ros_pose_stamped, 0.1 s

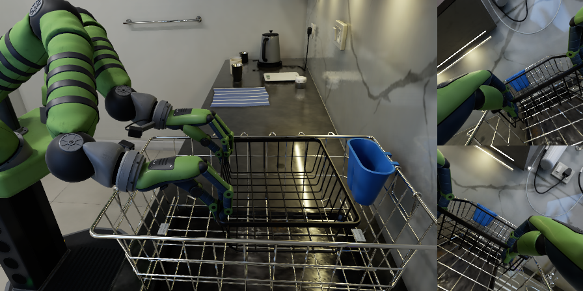R 783 -473 220, 55 7 -83, 83 7 55, 0, tips 15 34 146, 24 41 144, 6 41 143. L 767 -287 221, 56 0 -83, -83 -7 -56, 0, tips 16 -35 146, 22 -43 143, 7 -40 143. Camera 856 -880 574, -15 87 -47, 99 14 -5
right_pose: {position: {x: 0.7825, y: -0.4727, z: 0.2205}, orientation: {x: 0.646, y: 0.707, z: 0.218, w: 0.187}}
right_gripper: {position: 0.0000}
right_thumb: {thumb_x: 0.0148, thumb_y: 0.0336, thumb_z: 0.1462}
right_index: {index_x: 0.0236, index_y: 0.0414, index_z: 0.1435}
right_middle: {middle_x: 0.0059, middle_y: 0.0411, middle_z: 0.1429}
left_pose: {position: {x: 0.7666, y: -0.2873, z: 0.2208}, orientation: {x: -0.700, y: 0.652, z: -0.213, w: 0.199}}
left_gripper: {position: 0.0000}
left_thumb: {thumb_x: 0.0156, thumb_y: -0.0349, thumb_z: 0.1463}
left_index: {index_x: 0.0221, index_y: -0.0425, index_z: 0.1428}
left_middle: {middle_x: 0.0067, middle_y: -0.0401, middle_z: 0.1432}

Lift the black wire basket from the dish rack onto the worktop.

right_pose: {position: {x: 0.7815, y: -0.4703, z: 0.2651}, orientation: {x: 0.644, y: 0.705, z: 0.225, w: 0.192}}
right_thumb: {thumb_x: 0.0164, thumb_y: 0.0520, thumb_z: 0.1441}
right_index: {index_x: 0.0195, index_y: 0.0304, index_z: 0.1382}
right_middle: {middle_x: 0.0056, middle_y: 0.0372, middle_z: 0.1408}
left_pose: {position: {x: 0.7665, y: -0.2849, z: 0.2646}, orientation: {x: -0.699, y: 0.652, z: -0.215, w: 0.201}}
left_thumb: {thumb_x: 0.0160, thumb_y: -0.0517, thumb_z: 0.1440}
left_index: {index_x: 0.0199, index_y: -0.0337, index_z: 0.1387}
left_middle: {middle_x: 0.0060, middle_y: -0.0351, middle_z: 0.1401}
